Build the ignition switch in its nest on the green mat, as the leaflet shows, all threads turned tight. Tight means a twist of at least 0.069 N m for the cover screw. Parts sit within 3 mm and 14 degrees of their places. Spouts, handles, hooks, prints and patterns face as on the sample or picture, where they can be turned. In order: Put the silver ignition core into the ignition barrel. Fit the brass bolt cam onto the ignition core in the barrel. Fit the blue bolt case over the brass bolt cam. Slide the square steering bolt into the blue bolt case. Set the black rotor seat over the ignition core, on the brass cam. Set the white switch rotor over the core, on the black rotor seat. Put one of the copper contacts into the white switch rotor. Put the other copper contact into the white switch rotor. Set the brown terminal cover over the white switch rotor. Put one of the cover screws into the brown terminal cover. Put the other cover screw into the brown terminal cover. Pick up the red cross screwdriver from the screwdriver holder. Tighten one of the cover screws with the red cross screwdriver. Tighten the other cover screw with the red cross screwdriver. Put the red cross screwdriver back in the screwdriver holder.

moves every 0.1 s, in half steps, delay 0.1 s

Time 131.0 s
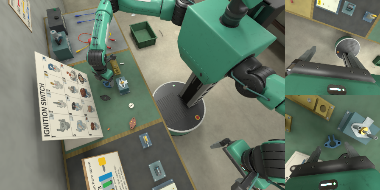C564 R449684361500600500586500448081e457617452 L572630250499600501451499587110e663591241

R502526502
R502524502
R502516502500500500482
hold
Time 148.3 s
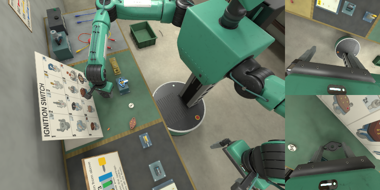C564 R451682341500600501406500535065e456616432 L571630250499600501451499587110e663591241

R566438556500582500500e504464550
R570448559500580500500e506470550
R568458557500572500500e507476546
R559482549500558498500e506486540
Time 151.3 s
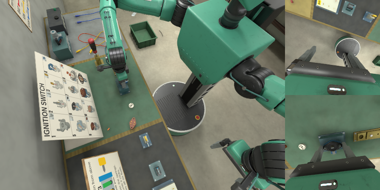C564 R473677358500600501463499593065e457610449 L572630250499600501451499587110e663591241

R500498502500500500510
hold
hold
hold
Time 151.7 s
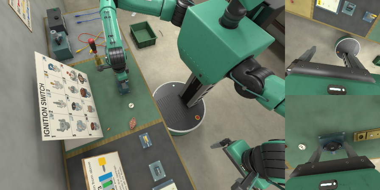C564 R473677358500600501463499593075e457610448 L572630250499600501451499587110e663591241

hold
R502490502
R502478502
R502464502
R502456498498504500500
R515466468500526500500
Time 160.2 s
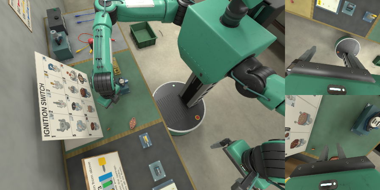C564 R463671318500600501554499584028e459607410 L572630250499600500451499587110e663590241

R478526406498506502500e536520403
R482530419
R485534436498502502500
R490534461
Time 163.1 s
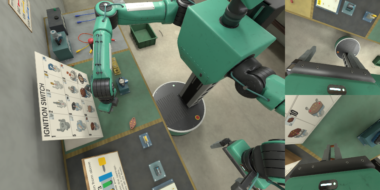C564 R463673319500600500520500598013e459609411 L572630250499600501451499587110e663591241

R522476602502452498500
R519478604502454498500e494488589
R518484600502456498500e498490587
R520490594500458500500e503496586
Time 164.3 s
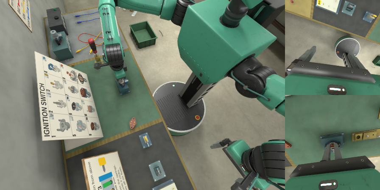C564 R471671358500600501463499593013e457608449 L572630250499600501451499587110e663590241

hold
R502504502
R502506502
R502508502
R500508502
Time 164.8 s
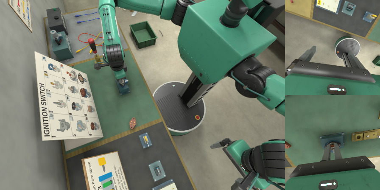C564 R471672358500600501463499593013e457608449 L572630250499600501451499587110e663590241

R500508502
R502508502
R501508504
R501506504
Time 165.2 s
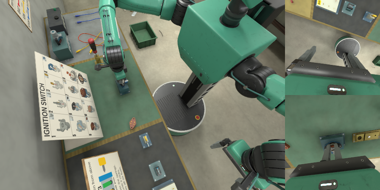C564 R471674358500600501463499593013e457609448 L572630250499600501451499587110e663590241

R502498502
hold
R500498502
hold
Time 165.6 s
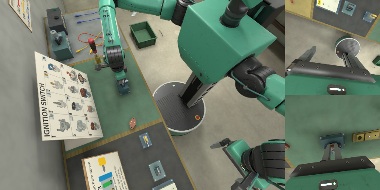C564 R471674358500600501463499593013e457609448 L572630250499600501451499587110e663590241

hold
hold
R502498502500502500506
hold
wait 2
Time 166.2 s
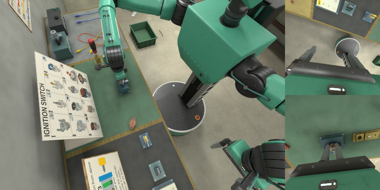C564 R471674358500600501464499593019e457609448 L572630250499600501451499587110e663590241

R499492504
R499478504
R486462509498496502500
R459452522498486500500
R432456535500476500500
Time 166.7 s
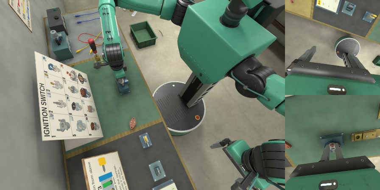C564 R469669359500600500461500592019e458607452 L572630250499600501451499587110e663590241

R412470543500468500500
R404484548500462500505
R402494547500462500500e509502537
R401500547500460502505e507502526
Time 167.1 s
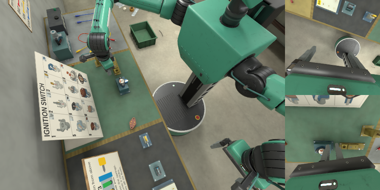C564 R453663366501600500443500582024e459607459 L572630250499600501451499587110e663590241

R402502547502460502500e506506522
R402506549502460502500e503512515
R402506547500460502500e501510506
R402506547500460502500e500508502
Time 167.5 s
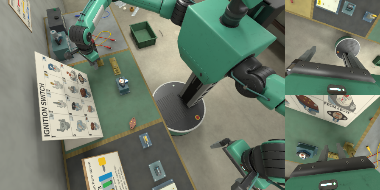C564 R431664376500600500422500563029e461608464 L572630250499600501451499587110e663591241

R404506548500460502500e498508498
R404510548500460500500e496508489
R405518546502460500500
R407526544502462502500
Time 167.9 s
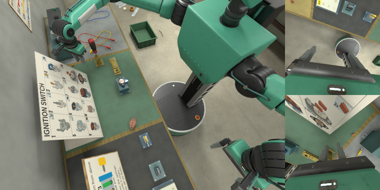C564 R408666387501600500406501534029e460611463 L572630250499600501451499587110e663591241

R414538542500462502500
R432548533500468502500
R452556523500478502500
R473552513500488502500
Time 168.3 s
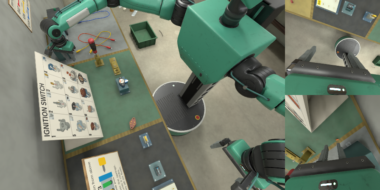C564 R393674395501600500401501512029e459614459 L571630250499600501451499587110e663591241

R491536504
R500520502
R502508500
hold
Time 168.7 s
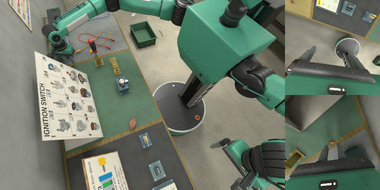C564 R389682396501600499400501507029e459619458 L571630250499600501451499587110e663591241

hold
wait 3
R502498498
hold
R502498500
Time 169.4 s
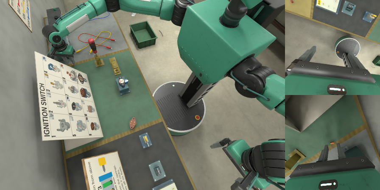C564 R389682396500600500400500507029e458619457 L571630250499600501451499587110e663591241

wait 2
R504506501e497496493
R504514501500498500500
R502520500
R502526502
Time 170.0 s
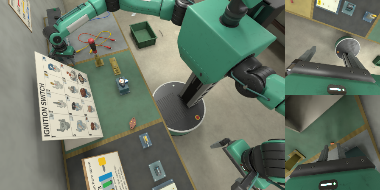C564 R389684396500600500400500506029e458618457 L571630250499600500451499587110e663590241

R502520500
R502512500500500500482
R502506500
hold
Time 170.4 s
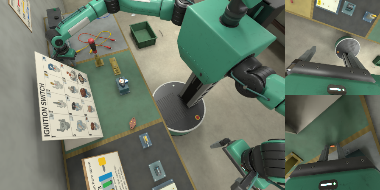C564 R389688396500600500400500506013e458621457 L571630250499600501451499587110e663591241

hold
R502498502
R504484501500500500497
R508466500500502500500
R531442490500510500500
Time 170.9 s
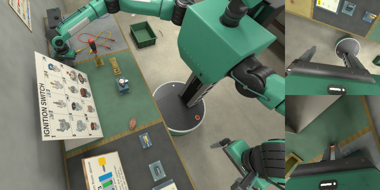C564 R389688396500600500400501506013e458620457 L571630250499600501451499587110e663591241

R555428479500522500500
R573424470500530500500e509464526
R584432466500536500500e508466522
R591440464500540500500e507472518
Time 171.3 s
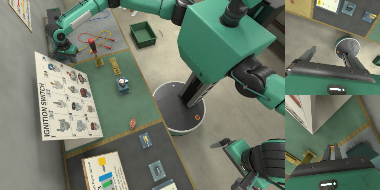C564 R399674392500600500402500519013e460614462 L572630250499600501451499587110e663591241

R594450462500540500500e506476511
R596458460498538498500
R600466459498538498500
R605474456500540498500
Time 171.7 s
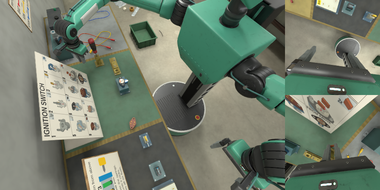C564 R418664384500600500411500546013e461609466 L572630250499600501451499587110e663591241

R605484456500540498500
R605494456498540500500e495488483
R605500458498538500500e494488478
R605504458500538498500e492492472
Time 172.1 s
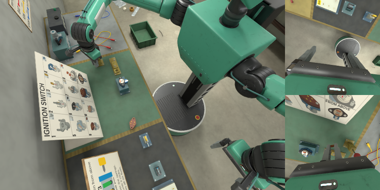C564 R440660374499600500428499570013e461607464 L572630250499600501451499587110e663590241

R605510458500538498500e490496461
R603516458498538498500e489500455
R598522461498536498500e489502453
R580528469498526500500
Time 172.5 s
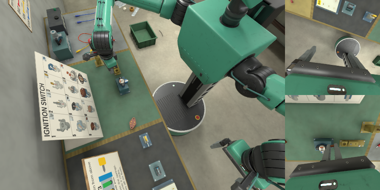C564 R462663365500600501450499587013e459605457 L572630250499600501451499587110e663590241

R560534478500516500500
R533530486
R513524497
R504514503
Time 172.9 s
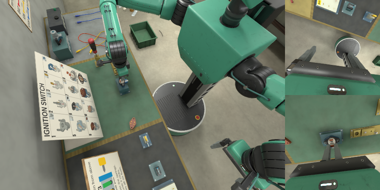C564 R474669359499600501463499593013e458607450 L572630250499600501451499587110e663590241

hold
hold
hold
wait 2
R499500504
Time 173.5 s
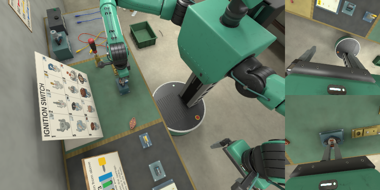C564 R475671359500600501462499593013e457608449 L572630250499600501451499587110e663590241

hold
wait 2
R500500502
R500504500
R500506500
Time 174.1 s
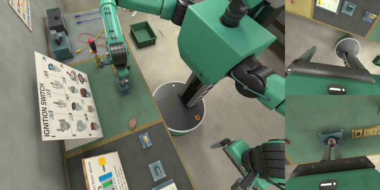C564 R474671359500600501462499593013e457608450 L572630250499600501451499587110e663590241

R502508502
R502508502
R500508502
R500506502500502500500
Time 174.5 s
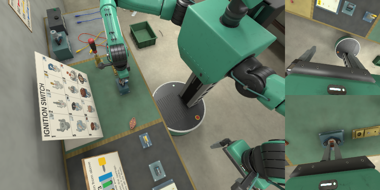C564 R474673359500600501462499593013e457609449 L572630250499600501451499587110e663590241

R502506502
R502498502500500500500
hold
hold
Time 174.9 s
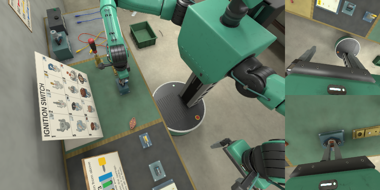C564 R474674359500600501463499593013e457610449 L572630250499600501451499587110e663590241

hold
hold
hold
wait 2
R500500502498500500506
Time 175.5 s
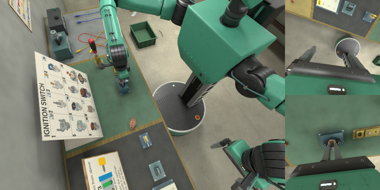C564 R474674359500600501463499593013e457609449 L572630250499600501451499587110e663590241

hold
R501498504500500500500
hold
R502492502
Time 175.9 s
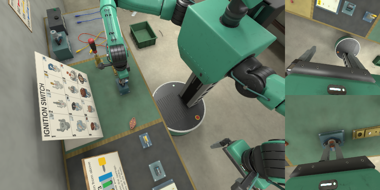C564 R474674359500600500463500593019e457610450 L572630250499600501451499587110e663590241

R502478500
R506470483500504500500
R514472450500514500500
R523482419500522500512
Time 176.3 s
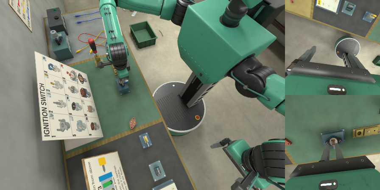C564 R475670357500600501465500594019e457608448 L572630250499600500451499587110e663590241

R527494399500526500500e498488391
R529504398500528500523
R529510398498530500500
R529514400498532502528
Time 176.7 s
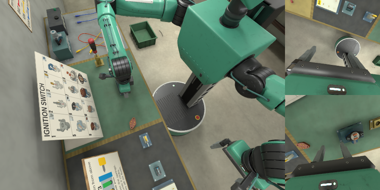C564 R480669335500600501484499599052e457606427 L572630250499600501451499587110e663591241

R529520400498532502500
R528524402498530500500e525514397
R526528403498530500500e531514400
R524532415498526500500
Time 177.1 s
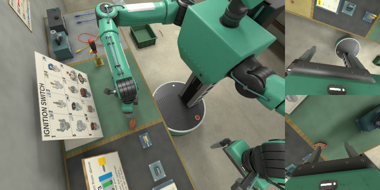C564 R486674313500600501507499600080e461609404 L572630250499600501451499587110e663590241

R520538435498520500500
R511536457498512502500
R504528480
R501518496
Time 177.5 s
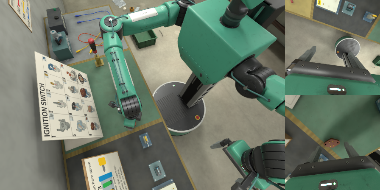C564 R489681300500600501520499598080e466613390 L572630250499600501451499587110e663590241

R502508502500500500500
hold
hold
hold
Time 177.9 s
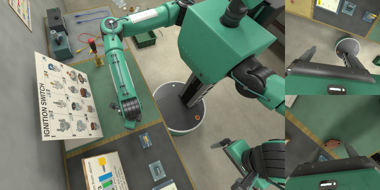C564 R489683300500600501520499598080e467615388 L572630250499600501451499587110e663590241

R500506502
R500514502
R502522502
R502524502
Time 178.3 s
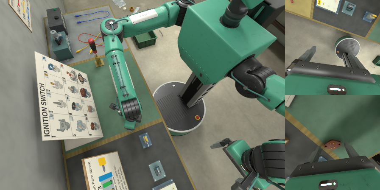C564 R489686300500600501520499598080e467617388 L572630250499600501451499587110e663590241

R501520504
R499512504500500500483
hold
hold
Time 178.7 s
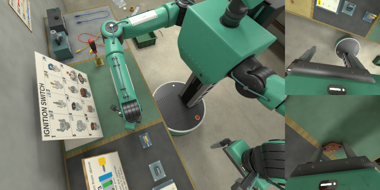C564 R489689300500600501520499598065e467618388 L572630250499600501451499587110e663590241

hold
R502496502
R501484504
R498468510498498500500
R490454539498490500500e482470537
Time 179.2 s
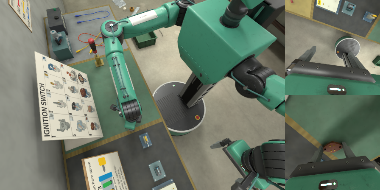C564 R489687300500600501520499598065e466617389 L572630250499600501451499587110e663590241

R481446572500480500500e473462564
R473446592500474500500e469464583
R472456598500470500500
R471456600500470500500
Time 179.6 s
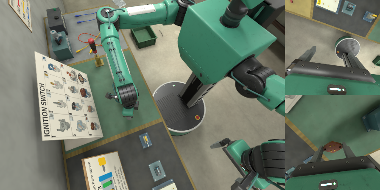C564 R485677315500600500505500600065e462611401 L572630250499600501451499587110e663590241

R473464601502470500500
R472468605502470500500
R470472604500470500500e491484604
R470476604500470500500
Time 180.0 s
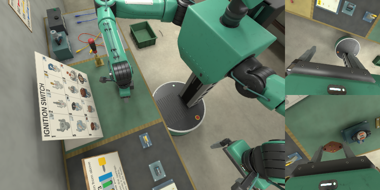C564 R479670336500600500483500598065e457608423 L572630250499600501451499587110e663590241

R471482600502472498500
R476496585502478498500
R482508566500486500500
R490518539500492500500
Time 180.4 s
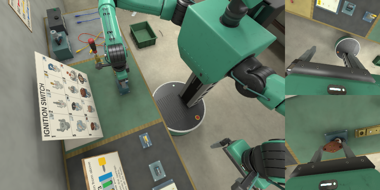C564 R474668355500600500465500594065e457607444 L572630250499600501451499587110e663591241

R494518517
R499512506502500500500
hold
hold
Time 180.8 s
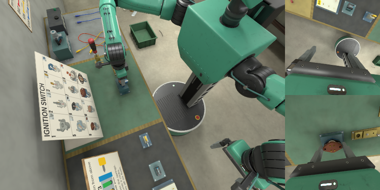C564 R472671359500600500463500593065e457609450 L572630250499600501451499587110e663590241

hold
R502500502
R500502500500498500500
R500506500
R500508502
